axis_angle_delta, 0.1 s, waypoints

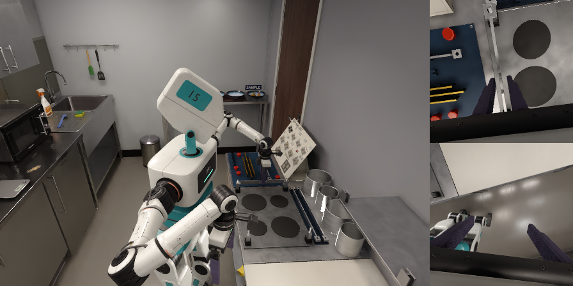R 329 -330 310, 0 0 -100, 0 -100 0, 128. L 318 450 86, 0 0 -100, 40 -92 0, 28. Base. Camera 506 -867 1046, -31 82 -47, 94 35 -1

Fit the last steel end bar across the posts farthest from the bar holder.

right position: 0.0 -0.1 0.0
left position: 0.0 0.0 0.9; rotation: 0.11 -0.99 -0.13 0.1
base: 0.0 0.0 0.0
